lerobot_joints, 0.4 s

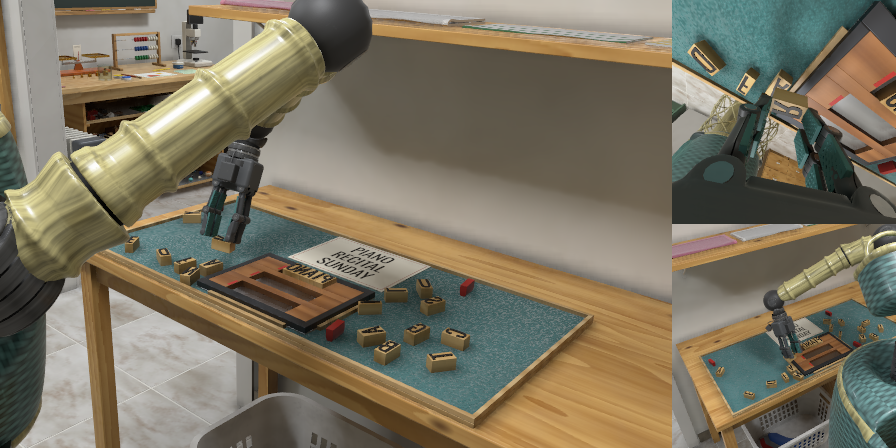R joints 125 16 54 104 -38 -78 39, 587 35 103, -42 -10 -90, 37 -93 -7, 41. Torso joints 501. Camera -206 -1054 601, 67 66 -34, 71 -70 4
{"j1.pos": 124.8, "j2.pos": 15.8, "j3.pos": 54.4, "j4.pos": 103.6, "j5.pos": -38.1, "j6.pos": -77.7, "j7.pos": 38.9, "grip.pos": 36, "t1.pos": 501.2}

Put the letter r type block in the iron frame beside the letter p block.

{"j1.pos": 124.6, "j2.pos": 22.6, "j3.pos": 54.2, "j4.pos": 107.6, "j5.pos": -54.1, "j6.pos": -87.8, "j7.pos": 6.2, "grip.pos": 28, "t1.pos": 502.0}
